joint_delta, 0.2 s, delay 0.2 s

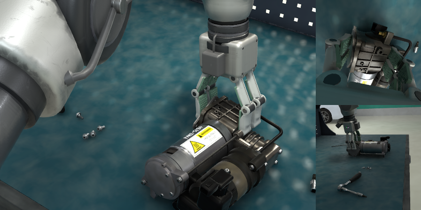R joints -59 62 52 -8 73 25, 730 491 68, 6 -17 -98, 59 -79 17, 76. Camera 475 -115 576, 17 78 -61, 98 -19 3

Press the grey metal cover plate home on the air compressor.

R496502504488500501490
